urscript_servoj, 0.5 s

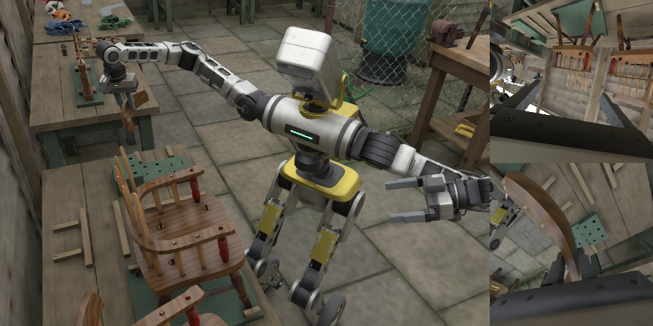R joints 6 111 2 76 105 -113 131, 289 -583 436, -19 -1 -98, 58 -81 -10, 24. L joints 130 122 -94 122 148 -84 -48, 253 327 474, 38 -86 -34, 91 41 0, 110. Torso joints 313. Base. Camera 1049 451 1089, -67 -47 -58, -59 81 3
servoj([0.1025, 1.9290, 0.0360, 1.3285, 1.8321, -1.9702, 2.2778]) # right
rq_move(199) # right
servoj([2.2626, 2.1335, -1.6371, 2.1264, 2.5765, -1.4689, -0.8359]) # left
rq_move(0) # left
set_torso([0.313])
set_base([0.000, 0.000, 0.0000])

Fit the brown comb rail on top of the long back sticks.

servoj([-0.1610, 2.2053, 0.0402, 1.1556, 2.1782, -1.8877, 2.4585]) # right
rq_move(254) # right
servoj([2.2626, 2.1344, -1.6376, 2.1268, 2.5763, -1.4693, -0.8370]) # left
set_base([0.000, 0.000, 0.0001])
